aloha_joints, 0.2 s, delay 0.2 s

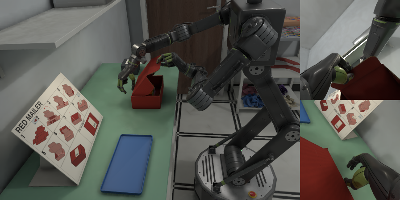R joints 68 7 -74 51 63 -50 12, 634 22 879, -7 5 -100, 84 54 -3, 33, tips 15 23 124, 24 70 125, 7 70 126, -10 40 66, -22 39 59. L joints 45 18 -98 108 -76 -99 91, 454 3 1033, 99 4 -15, -15 0 -99, 0, tips 13 -38 125, 24 -50 126, 3 -51 124, -10 -43 56, -22 -42 51. Torso joints 464. Base. Camera 308 1133 1517, 16 -83 -53, -99 -13 -8
[0.782, 0.320, -1.705, 1.882, -1.327, -1.725, 1.585, 0.00, 0.013, -0.038, 0.125, 0.024, -0.050, 0.126, 0.003, -0.051, 0.124, -0.010, -0.043, 0.056, -0.022, -0.042, 0.051, 1.181, 0.121, -1.289, 0.889, 1.094, -0.878, 0.201, 0.34, 0.015, 0.023, 0.124, 0.024, 0.070, 0.125, 0.007, 0.070, 0.126, -0.010, 0.040, 0.066, -0.022, 0.039, 0.059, 0.464, 0.000, 0.000, 0.000]

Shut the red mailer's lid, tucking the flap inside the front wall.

[0.682, 0.297, -1.686, 1.668, -1.582, -1.708, 1.736, 0.00, 0.015, -0.072, 0.108, 0.016, -0.027, 0.113, 0.005, -0.039, 0.118, -0.011, -0.042, 0.056, -0.022, -0.042, 0.051, 1.178, 0.123, -1.290, 0.894, 1.090, -0.875, 0.207, 0.39, 0.018, 0.018, 0.124, 0.025, 0.070, 0.125, 0.006, 0.070, 0.125, -0.010, 0.040, 0.066, -0.021, 0.039, 0.059, 0.464, 0.000, 0.000, 0.000]
